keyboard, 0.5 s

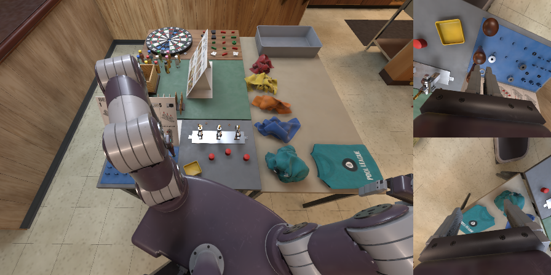R 553 560 97, 0 100 0, -91 0 42, 94. L -207 752 349, -1 100 0, -99 -1 -15, 13. Base. Head 25 60. Camera 920, 0 87 50, 100 0 0

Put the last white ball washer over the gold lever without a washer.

R> d1 L> d80 r2 w111 i2 e17 x4
